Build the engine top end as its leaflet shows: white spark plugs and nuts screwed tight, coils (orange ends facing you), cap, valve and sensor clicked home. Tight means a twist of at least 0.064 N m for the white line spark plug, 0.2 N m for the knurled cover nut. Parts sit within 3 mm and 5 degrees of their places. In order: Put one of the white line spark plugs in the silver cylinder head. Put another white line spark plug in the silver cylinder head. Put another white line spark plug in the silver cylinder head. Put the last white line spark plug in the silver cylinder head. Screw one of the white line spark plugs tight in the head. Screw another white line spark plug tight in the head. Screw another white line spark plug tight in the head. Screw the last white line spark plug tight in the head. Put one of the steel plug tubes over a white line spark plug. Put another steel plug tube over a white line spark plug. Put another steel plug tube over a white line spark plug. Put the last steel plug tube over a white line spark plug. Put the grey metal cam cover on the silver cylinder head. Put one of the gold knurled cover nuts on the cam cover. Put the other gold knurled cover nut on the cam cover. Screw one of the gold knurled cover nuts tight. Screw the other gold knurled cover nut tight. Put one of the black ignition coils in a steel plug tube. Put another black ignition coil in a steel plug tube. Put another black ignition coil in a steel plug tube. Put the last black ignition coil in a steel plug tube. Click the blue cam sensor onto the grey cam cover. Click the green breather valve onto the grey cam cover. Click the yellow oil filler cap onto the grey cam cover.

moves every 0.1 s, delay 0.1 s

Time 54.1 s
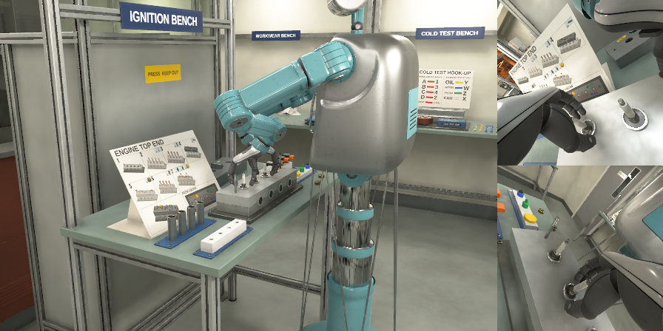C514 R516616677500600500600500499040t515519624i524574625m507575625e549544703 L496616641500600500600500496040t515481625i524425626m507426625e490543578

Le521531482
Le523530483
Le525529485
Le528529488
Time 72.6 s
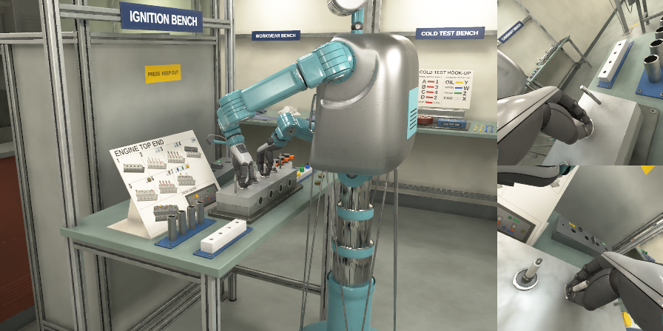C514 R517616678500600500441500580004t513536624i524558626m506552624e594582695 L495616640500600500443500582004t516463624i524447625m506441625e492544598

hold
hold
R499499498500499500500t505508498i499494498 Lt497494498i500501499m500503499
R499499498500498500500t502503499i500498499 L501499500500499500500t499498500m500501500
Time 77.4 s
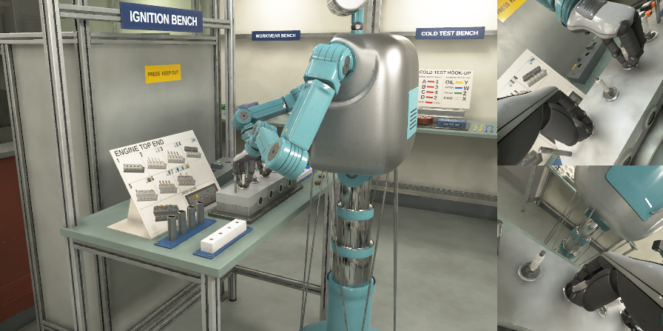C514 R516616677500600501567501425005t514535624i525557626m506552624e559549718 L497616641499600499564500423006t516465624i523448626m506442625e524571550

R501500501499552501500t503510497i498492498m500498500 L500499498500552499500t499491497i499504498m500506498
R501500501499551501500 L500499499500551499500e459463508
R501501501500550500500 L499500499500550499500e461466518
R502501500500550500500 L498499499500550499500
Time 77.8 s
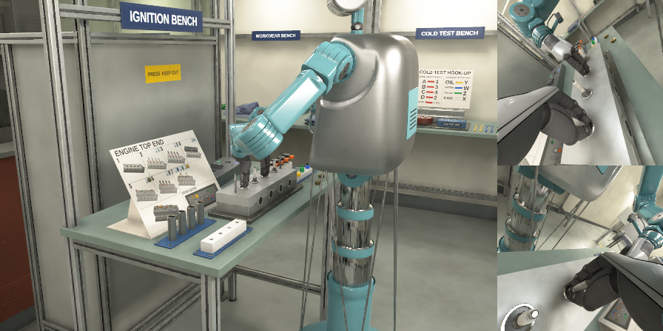C514 R516616678500600501495501400004t514536624i524557626m506552625e575554733 L497616640499600499491498400006t516465624i523447625m506441625e506555548

R502501500500550501500e535515510 L498499499500550499500
R502501499500550501500 L499499499500551499500
R502501499500552500500 L499499500500552499500
R502501499500554501500 L499499500500554500500
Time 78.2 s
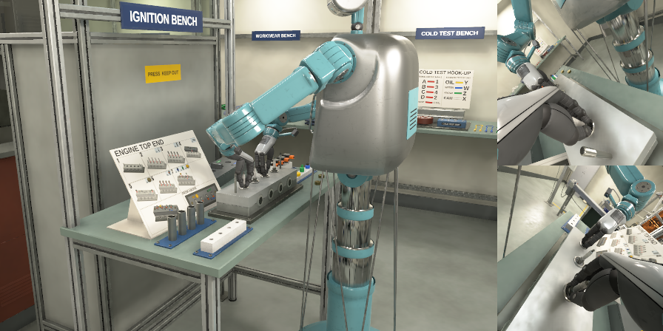C514 R516616678501600501429501429004t513536624i524557626m506552625e589559738 L497616640499600500427499432005t516464624i523447625m506441625e497550560

R502501498500555501500 L499499500500556500500
R501500498500556501500t505510497 L499499500499556500500i500503499m500507497e492492552
R501500498501556500500 L499499501499556500500
R501500497501556500500 L499499501499556501500
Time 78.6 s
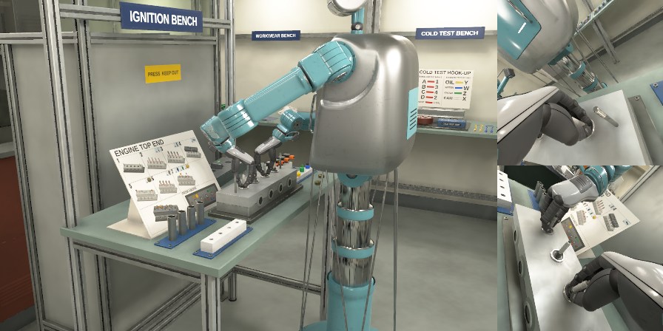C514 R517616678500600499400500502004t513535624i524557626m506552625e598574724 L496616640500600501400500506006t516465624i524447625m506442625e493549581

R501500497501556500500 L499499501499555501500
R500500497501553500500 L500499501499553501500e499485532
R500500497502535500500 L500499500499535501500
R500499497502514500500 L500499500499514500500
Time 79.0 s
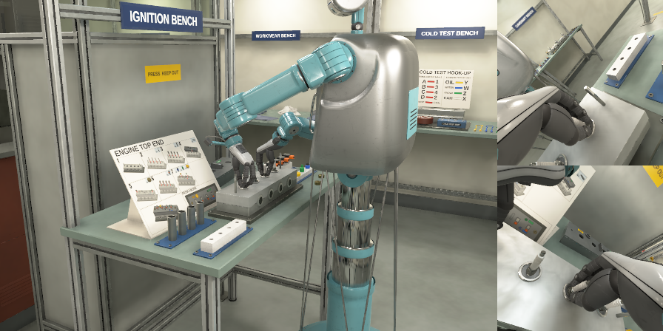C514 R517616678500600499432501574004t514535624i524556626m506551625e595582699 L496616640500600500435500576005t516465624i524447625m506442625e493545597

Lt498492498i499501500
Rt506511497i498492497 Lt498494498m500505497
hold
hold
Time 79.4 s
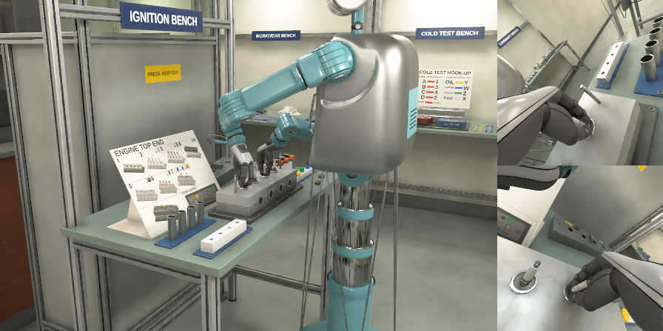C514 R517616678500600500442499582004t514535624i524557626m506551625e593582695 L496616640500600499445501583006t516465624i524447625m506442625e492544599

Lt498493498
L500498500
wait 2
Rt505509498i498493498m499500500 Lt499495498m499505498
R499500498500498500500t502503499i499497499m499500500 L500499499500499500500t499498500i500501500m500502500
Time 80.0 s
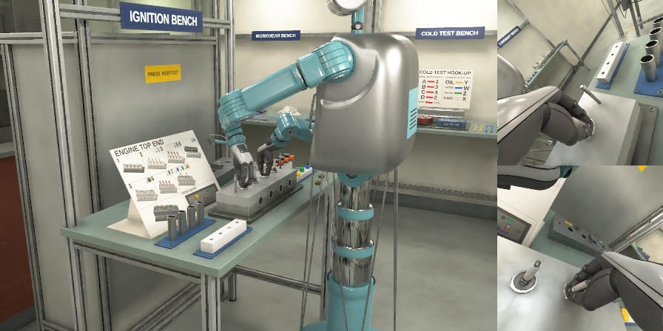C514 R517616678500600501442499582004t514536624i524557626m506551625e593582695 L496616640500600499445501583006t516465624i524447625m507441625e492544599

R499500498500497500500t500499500i500501500m500501500 L500499499500498500500t500501500i500499500m500499500
R499500498500493499500t500499500i500501500 L500499500500494500500t500501500
R499500499500475499500t500498500i500502500m501503500e506498526 L500499499500476500500t500502500i500497500m500498500e497500489
R498500499500456499500t501498500i500502500m501503500 L500500499500456500500t500502500i500497500m500498500
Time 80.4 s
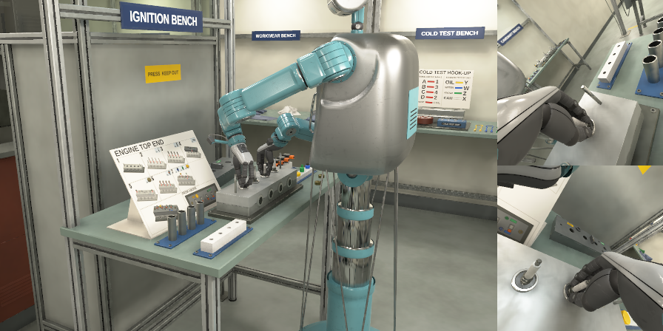C514 R517616678500600500439499579006t514534624i524559626m506552625e594582696 L496616640500600499441500581009t516467624i524446625m507440626e492544598

R498500499500446499500t501495499i500506499m501508500 L501500499501447500500t500505500i500493500m500495500
R499500499500444499500t501492500i500509499m500515501e507479558 L501500499501445500500i501488500
R499500499499444500500i500509499m500516501 L500500499500445500500t500503500i500491500
R499500500499444500500t501497501i500503500m500509501 L500501499500446500500i500495500e503503452
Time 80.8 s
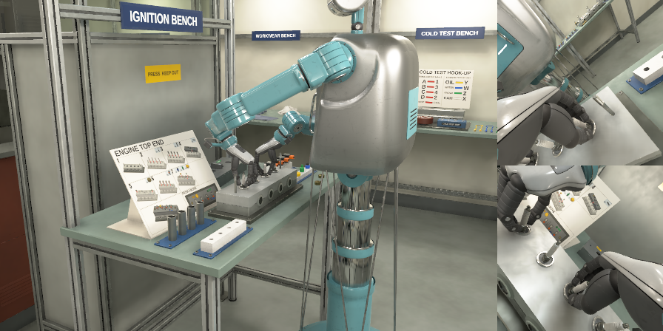C514 R517616678500600501402500520017t515529624i524564625m507560625e598577718 L496616640499600500403499522019t515471624i524439625m507436625e491546585

R500501500500444499500t500501500i500499500m500501500 L501501500501446500500i499500500
R500501500500444499500m500497500 L501500500501446500500
R499500501499446499500t500502500 L501500499501447500500
R498499501499449500500 L501500500501449500500
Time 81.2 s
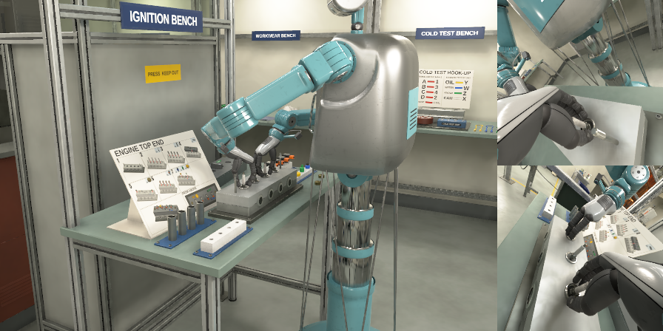C514 R517616677500600501418501442025t515527624i524566625m507567625e592563736 L496616640499600499416499445023t515472624i524434625m507435625e494547565

R498499501499450500500 L501500501501450501500
R499500500499449500500 L502500501501451501500e520509470
R499500499499448499500 L504500501501451500500e533527475
R499499498500448499500 L502500502501449500500e544541484
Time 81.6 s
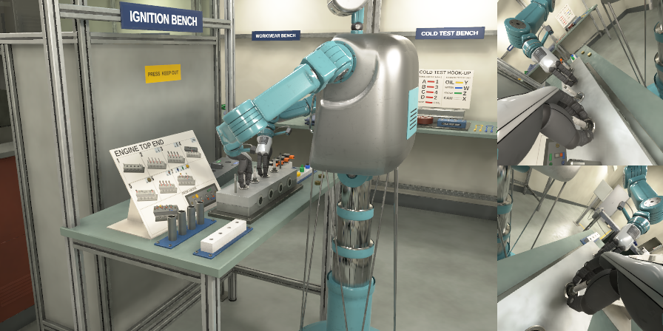C514 R516616678500600501478500402023t515528624i524566625m507566625e579553736 L497616640500600498476498403023t515472624i523435625m507435625e500548550

R500499499500447500500 L500500501501447501500
R500500499500446500500 L499500501500446502500
R500500499501445499500 L498499502500445502500
R500500499501445500500 L498499501500444502500
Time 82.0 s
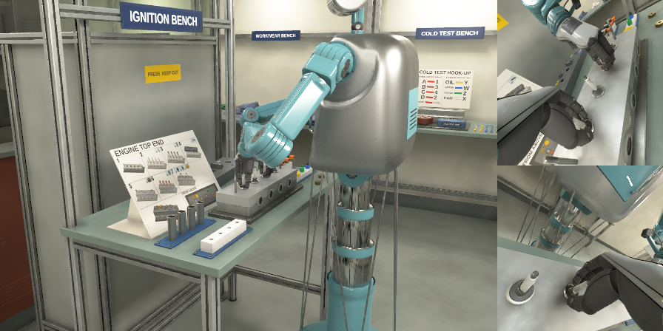C514 R516616677499600499553500415023t515528624i524566625m507566625e562550723 L497616640501600499550499413023t515472624i523435625m507435625e517565547

R500499500501445500500e473485458 L499500501500444502500
R501499500502445500500 L500500501499445502500
R500499500502457500500 L501499501499457501500
R500500500501478500500 L501499501499478501500
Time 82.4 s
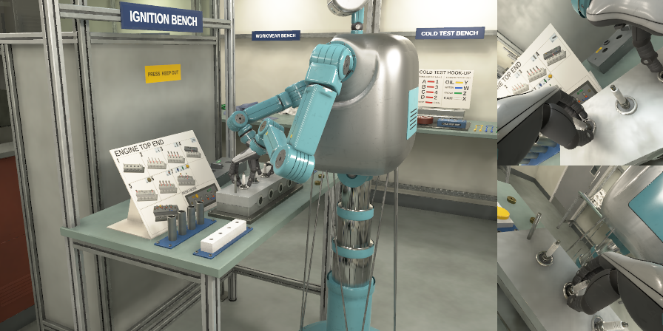C514 R516616677500600499598500480023t515528624i524566625m507566625e550544706 L496616640500600500597500477023t515472624i523435625m507435625e534580563

R500500501501494500500
hold
L501500500
Rt500505500i500495500m500495500 Lt500495500i500505500m500505500
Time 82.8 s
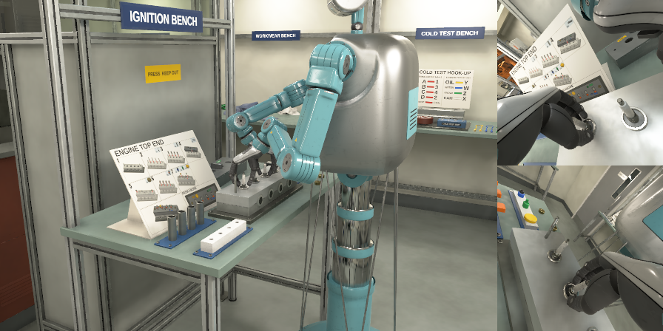C514 R516616677500600500600500499023t515528624i524566625m507566625e549544703 L496616641500600500600500496023t515472624i523435625m507435625e538582569

hold
Rt500505500i500495500m500495500 Lt500495500i500505500m500505500
Rt500505500i500495500m500495500 Lt500495500i500505500m500506500
Rt500504500i500495500m500495500 Lt500496500i500505500m500506500
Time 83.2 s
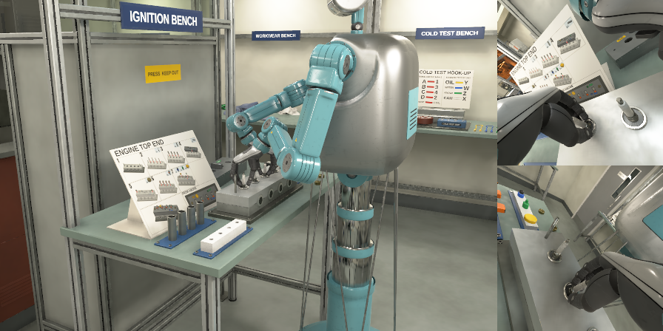C514 R516616677500600500600500499014t515533624i524561625m507561625e549543703 L497616641499600500600500496014t515468624i523439625m507439626e538583569

Rt500505500i499495500m500495500 Lt500495500i500505500m500500499
Rt500500499i499500500m500494500 Lt499500500i500506500
Rm500494500 Lt500498500i500502500m500503499
Rt500505499i499496499m500499499 Lt500494498i499502499m499507499
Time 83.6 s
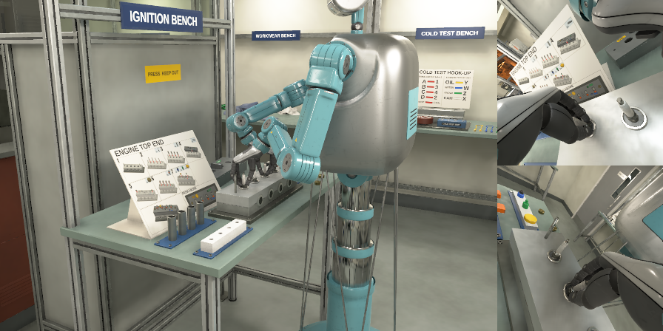C514 R516616677500600500600500499007t515535625i524559626m507556626e549543703 L497616641499600500600501496008t515465625i524444626m507440626e538583569

Rt501511497i499493498m499498497 Lt501489497i499503498m499509498
Rt501515496i499491497m499496496 Lt501489496i499504498
Rt501511497i499493498m499496498
R499500500500512500500 L500501500500512500500i499504498
